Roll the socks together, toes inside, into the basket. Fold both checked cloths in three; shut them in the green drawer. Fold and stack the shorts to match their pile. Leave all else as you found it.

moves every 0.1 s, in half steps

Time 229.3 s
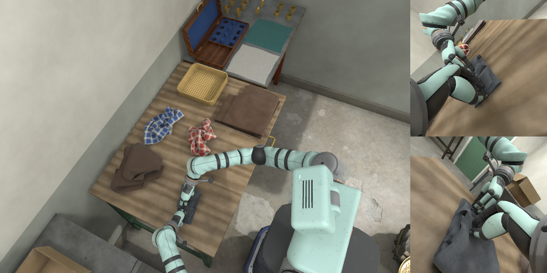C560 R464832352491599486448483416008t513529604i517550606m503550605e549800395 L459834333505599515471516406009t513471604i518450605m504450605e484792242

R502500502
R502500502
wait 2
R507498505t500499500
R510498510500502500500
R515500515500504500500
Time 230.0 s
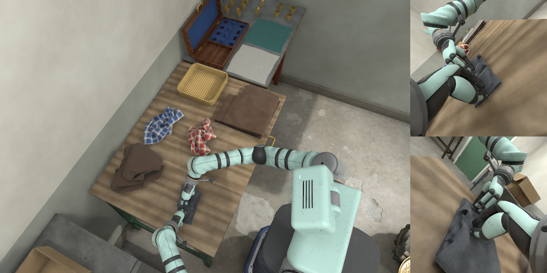C560 R465832353491599486447483417007t513530604i517550606m503550605e550800396 L459834333505599515471516406009t513471604i518450605m504450605e484792243

R520500518500506500500
R521500524502506498500t500497501
R524500526502506498500t500496501
R524500528502506500500
R524500528500506500500
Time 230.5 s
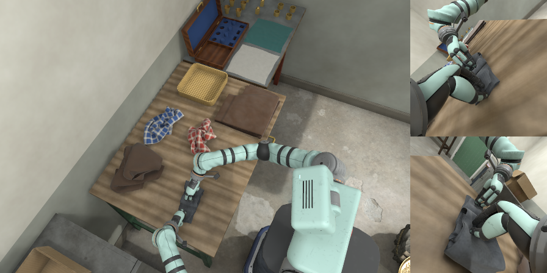C560 R470832359490599488443484420007t513531604i517550606m503550605e556802402 L459834333505599515471516406008t513471604i518450605m504450605e484792243

R524500528500506498500t500495502
R524498526502506498500m500501500 Lt500503501
R524500526502506498500
R524500526502506498500t500495501
R524500526502506498500
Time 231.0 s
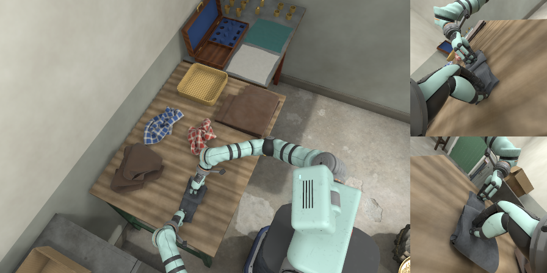C560 R476832366491599489438486423008t513530605i517550606m503550605e562803408 L459834333505599515471516406008t513471605i518450605m504450605e484792243

R524500528500506500500t500494501
R524500528500506500500
R526500525502506498500
R524500526502506498500
R524502526500506498500e522508510 Lt500504500
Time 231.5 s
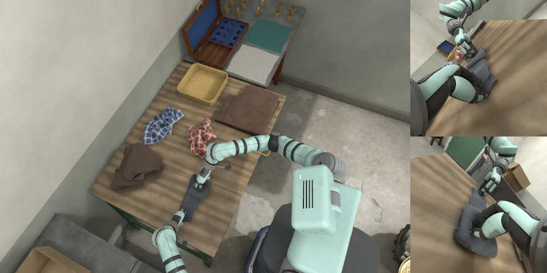C560 R482833373491599491434487426008t513530605i517550606m503550605e569804413 L459834333505599515471516406008t513471605i518450605m504450605e484792243

R524500526500506498500t500494501
R524502528502506500500m500499500
R524502528502506500500t500493500i500501499 Lt500501500
R526502527502506498500 Lt500499500
R526502525502506498500
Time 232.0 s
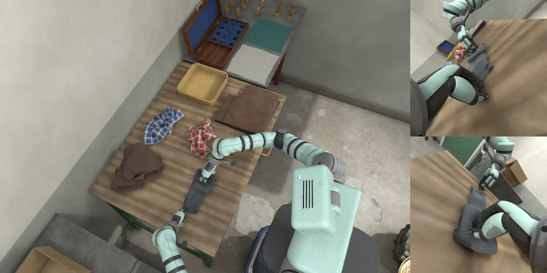C560 R488833380491599492429488430008t512528604i517549605m503549605e577804417 L459835333505599515471516406011t513473604i518450605m504450605e484792243

R524500526500506500500t500495501
R523502524500506498500t501505499i500497499m500498499 Lt500499500
R521502522502506498500t502515495i500491497m500495498
R518502519t503522491i499486495m500492497
R513500514500502500500t502515494i499490496m500494498
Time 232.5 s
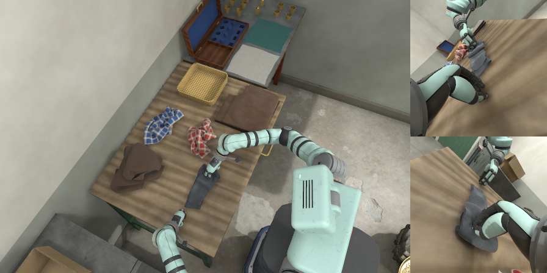C560 R493833387492599493426490434000t513538600i517545603m503546604e583804421 L459835333505599515471516406009t513472604i518450605m504450605e484792243

R508498507500502500500t501508497i500493497
Rt501504499i500495498m500498499
Rt501500500i500497499m500499500
Rt501498501i500498500m501500500
R502498500t500497502i500499501 Lt500503500i500497500m500497500
R502490500t500492502i500504501m500505501 L502490500t500508500i500491500m500491500
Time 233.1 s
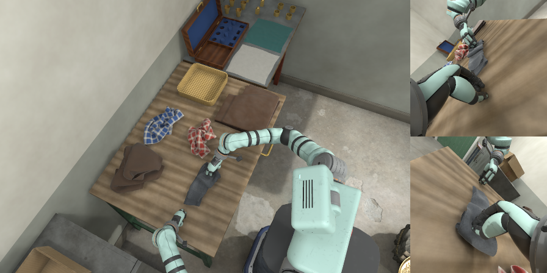C560 R494833387492599493425490434000t513537602i518545605m504545604e584804421 L459835333505599515471516406012t513473604i518448605m504449605e484792243

R504480501498502502500t500482503i500515502m500515502 L502482500502498500500t500514500i500486500m500486500
R504470501496504503500t500474502i500518501m500518501 L500474498504498499500t500517500i500484500m500485500
R506462501496504503500t500476501i500520500m500519500 L502470498506500501500m500488500
R507464503497508505500 L502470500
R509472504497516507500t500494500m500507500 L502472500502502500500
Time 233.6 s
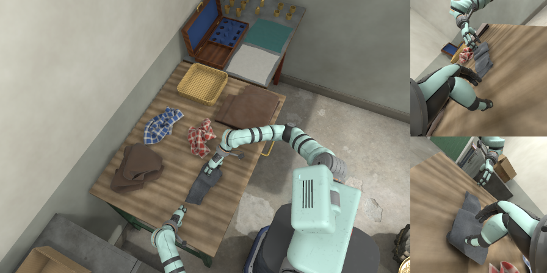C560 R495825388488599491422485440047t513509604i518569605m504568605e586801423 L459828333505598518471519406047t513491604i518431605m504431605e483790241

R512480508496522509500 L505474503502504500500
R515484511496526511500e535516499 L506476507500506500500
R519486512496528511500 L506478511498506500500
R521486514496530511500 L507480515498506500500
R522488518496530511500 L510480518500506500500
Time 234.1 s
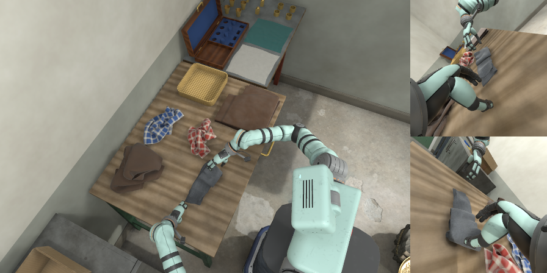C560 R499821392476597492411475463049t513509604i518570605m504570605e596804424 L460823337506598518466519408048t513491604i518431605m504430605e482787244

R523490522496528509500 L513482522500506500500
R527490523496528509500 L513484524498506500500
R530492524498530511500 L514486526498506500500
R528494525498528511500 L514488528498506502500
R527496523496524509500 L516492527498506502500
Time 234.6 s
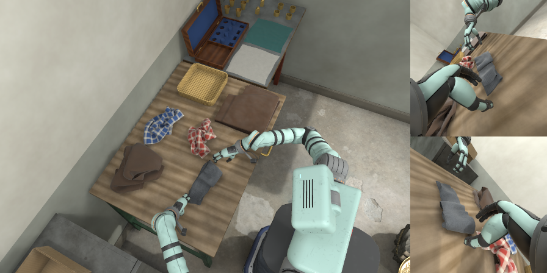C560 R506820399465594497407465489049t513509604i518570605m504570605e609808422 L464819344507599516461517410048t513491604i518431605m504430605e480785251

R525498519497520507500 L513494522500504500500
R518498517499516504500 L510496516500502500500
R510498508 L506496509500502500500
R504496501500502502500
L502498498
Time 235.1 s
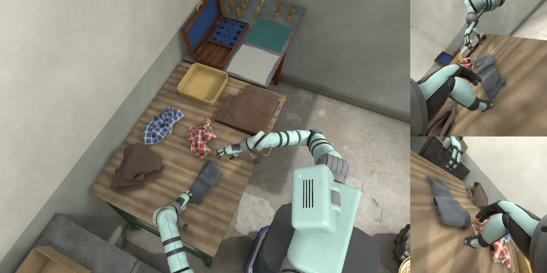C560 R509820403462593499407462498049t513509604i518570605m504570605e615811420 L465819347507599515459517410048t513491604i518431605m504430605e480785255

hold
hold
hold
R502498498
R501498496
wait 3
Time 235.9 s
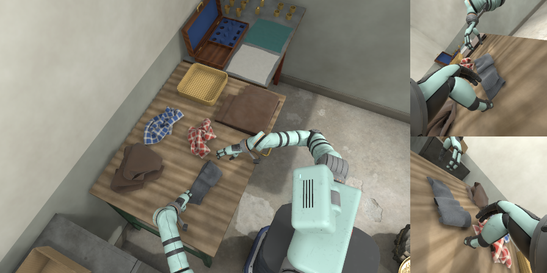C560 R509820402462593499407462498049t513509604i518570605m504570605e615811420 L465819347507599515459517410048t513491604i518431605m504430605e480785255

L507498505
L513498512
L516498519498502502500
L519498525
L520498528500504500500
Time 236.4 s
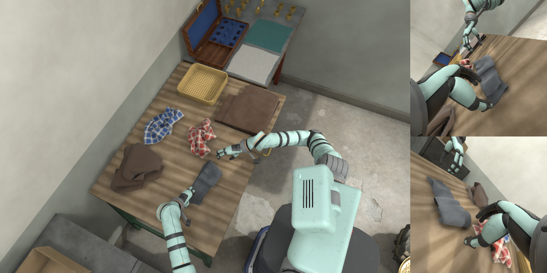C560 R509820402462593499407462498049t513509604i518570605m504570605e615811420 L469820353507599514458516411048t513491604i518431605m504430605e480785258

L523500530500504500500
L522502528
L522502528498502500500
L520502528498504500500
L520502528
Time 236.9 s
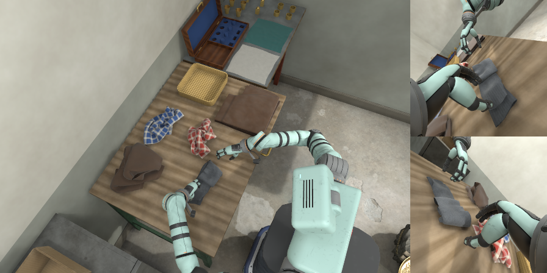C560 R509820402462593499407462498049t513509604i518570605m504570605e615811420 L474821361507599513455515412048t513491604i518431605m504430605e481785267

L520504528500502502500
L520506526500504502500
L518506527
L518506527498502500500
L520508528
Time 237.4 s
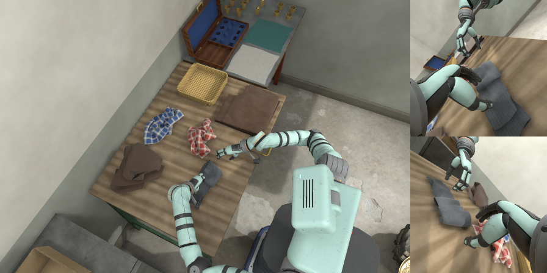C560 R509820402462593499407462498049t513509604i518570605m504570605e615811420 L479824370507599511452513413048t513491604i518431605m504430605e483786275

L520512528500500502500
L518518525
L512520518
L508522509
L504524501
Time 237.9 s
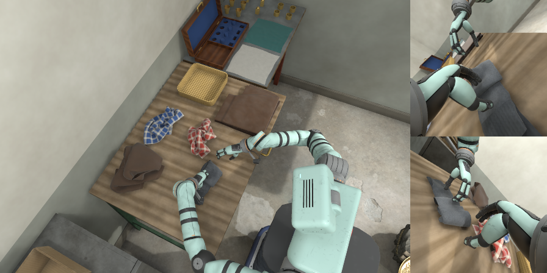C560 R509820402462593499407462498049t513509604i518570605m504570605e615811420 L482830375506599511452513413048t513491604i518431605m504430605e486789281

L502522498
L502516498
L502506498
hold
hold
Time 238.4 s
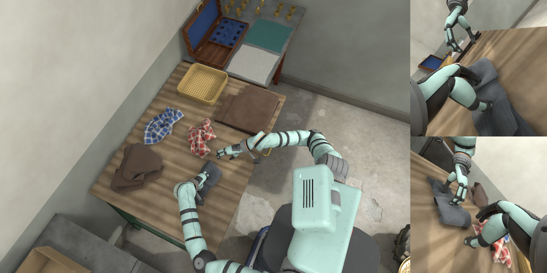C560 R509820402462593499407462498049t513509604i518570605m504570605e615811420 L482833375506599512452513413048t513491604i518431605m504430605e487791282

L498498488500498500500
L497498478500494500500e489498478
L495498468502490500500t499500500
L492496461502488500500
L491496457500486500500
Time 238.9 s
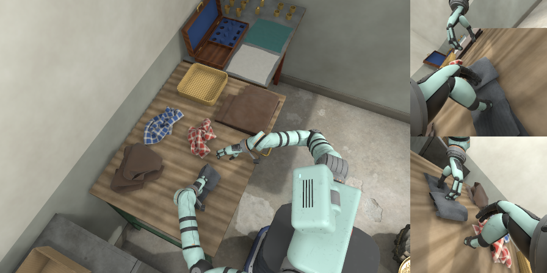C560 R509820402462593499408462498049t513509604i518570605m504570605e615811420 L481833368505599513460514409048t512491604i518431605m504430605e485791273

L491498455500486500500
L492498453500486498500
L492498453500486498500
L491496455500486500500t501501500
L491498455500486500500
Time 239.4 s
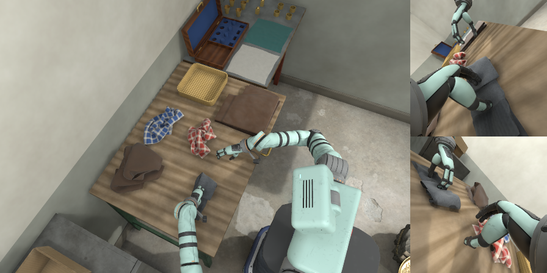C560 R509820402462593499407462498049t513509604i518570605m504570605e615811420 L478833356503599513473514405048t512491604i518431605m504430605e483791258

L490498453500484500500
L492498453500484500500
L493496457500486500500
L492498461500488498500
L493498469500492498500
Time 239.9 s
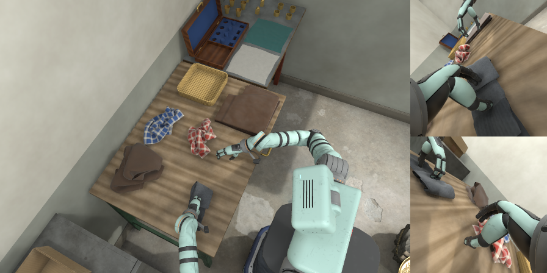C560 R509820402462593499407462498049t513509604i518570605m504570605e615811420 L476833345502599514486514402048t513491604i518431605m504430605e483790245

L497498476500494500500
hold
L501498496t500501500
hold
hold
L502492498
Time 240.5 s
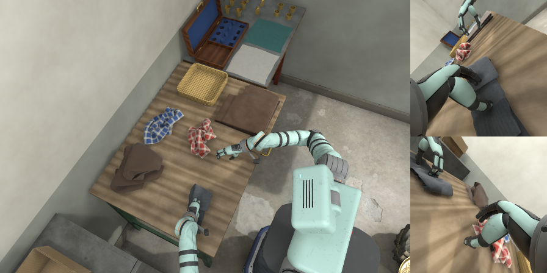C560 R509820402462593499407462498049t513509604i518570605m504570605e615811420 L475833342501599514488514402048t513491604i518431605m504430605e483790242

L501488496502500500500
L501484494504500499500
L501480494506500499500
L501478494506500501500t500499500
L501478494506500501500
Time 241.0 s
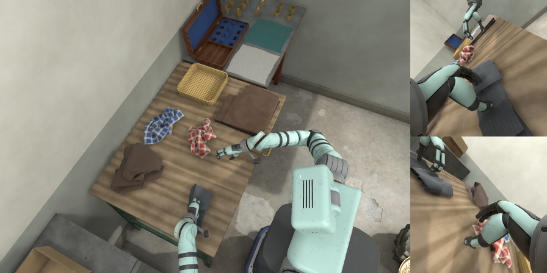C560 R509820402462593499407462498049t513509604i518570605m504570605e615811420 L475829341501598518488518402048t513491604i518431605m504430605e483789239

L501482496506500499500
L501486496
hold
hold
hold
R510492508502496498500 L503496504500502500500
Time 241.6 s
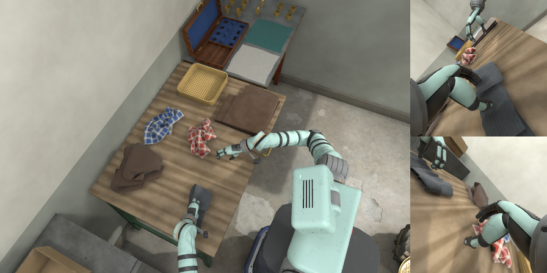C560 R509820402462593499407462498049t513509604i518570605m504570605e615811420 L475827341502598520488520403048t513491604i518431605m504430605e483788238

R520488518502492498500 L504496507500504500500
R528484527501488496500e527462521 L505498513500508500500
R533480532501484494500 L505498515500510500500
R536480533501480494500 L506498517502510500500
R533480532501480494500 L505500515502512500500
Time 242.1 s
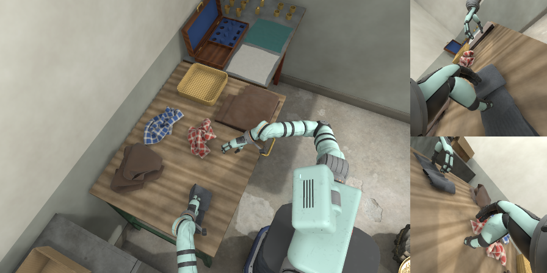C560 R517816410467594495407466485049t513509604i517570605m504570605e623799426 L476827345504598520481521404048t513491604i518431605m504430605e483789243

R530482526501480494500 L505500513500512500500
R523484522501480494500 L502500512500512500500
R518488517501480494500 L504502509500512500500
R513490512501480494500 L504504507500512500500
R508492507501484496500 L503508505502510502500
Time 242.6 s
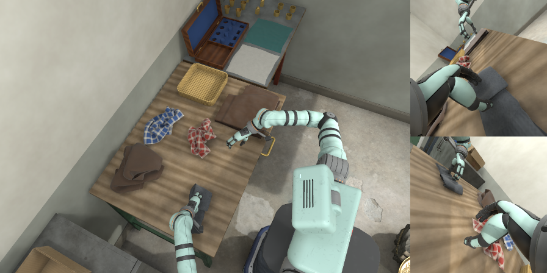C560 R522813416474596491410472467049t513509604i517570605m504570605e626789430 L476828348507598519470520407048t513491604i518431605m504430605e483791248

R504494501501488496500 L501510504504506501500
R502496498502494498500 L502514502504502499500
L502516498504500497500
R502496498 L502508498
hold
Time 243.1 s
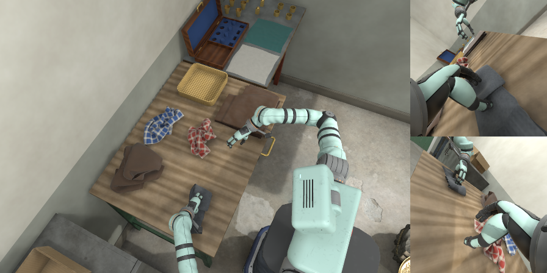C560 R523813416476596490411474462049t513509604i517570605m504570605e625788430 L477832349508597522467524408048t513491604i518431605m504430605e484794249

hold
L499498494506500499500t500497500i500503500m500502500
L498500492510500498500t500495500i500505500m500505500
L500500492510500498500t500495500i500505500
L501498494509500496500t500495500i500504500m500505500
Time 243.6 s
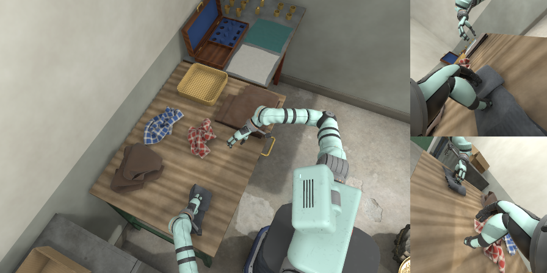C560 R523813416476596490411474462049t513509604i517570605m504570605e625788430 L476833348509596527468529410040t513487604i518435605m504434605e486797247

L499498496509500496500t500496500i500505500m500504500
L500498498509500496500t500496500m500504500
L502498498510500498500t500496500i500504500m500504500
L502500498510500498500t500496500i500504500m500504500
L501500496509500496500t500496500m500504500
